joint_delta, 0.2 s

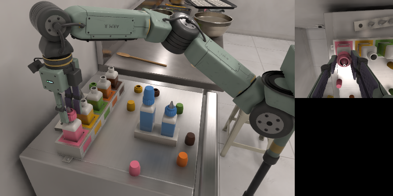R joints 20 118 -89 69 -64 100 54, 779 179 143, 0 0 -100, -3 -100 0, 34. Torso joints 572. Base. Camera 466 581 538, 19 -79 -58, -96 -26 5

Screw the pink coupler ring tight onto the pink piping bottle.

R501497504501495502771494 B500500500
